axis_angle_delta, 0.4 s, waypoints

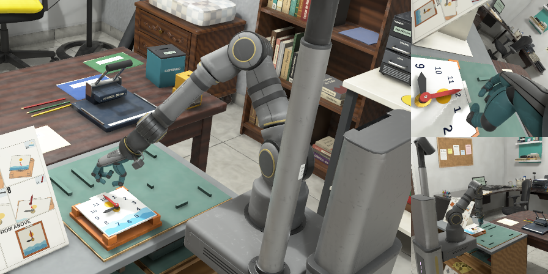R 466 192 69, -1 -1 -100, 82 58 -2, 9, tips 15 24 90, 15 54 91, 6 37 62. Base. Camera -593 960 974, 60 -63 -49, -68 -73 10

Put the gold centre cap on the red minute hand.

position: 3.0 -0.8 -1.5; rotation: 0.03 -0.01 1.00 25.4; gripper: 0.9; thumb: 0.0 0.0 0.0; index: 0.0 -0.1 0.0; middle: 0.0 0.0 0.0
base: 0.0 0.0 0.0
